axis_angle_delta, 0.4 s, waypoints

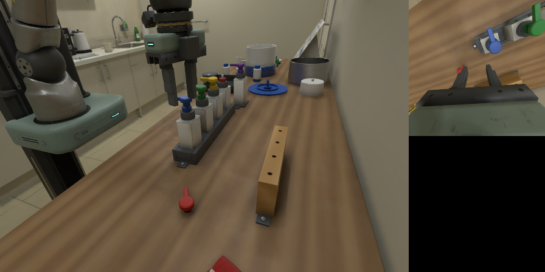R 521 -46 189, 0 0 -100, 36 93 0, 42. Base. Camera 730 -422 330, -35 80 -49, 93 37 -7

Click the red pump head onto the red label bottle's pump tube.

position: 3.1 -8.0 -7.8; rotation: 0.00 0.01 -1.00 26.0
base: 0.0 0.0 0.0
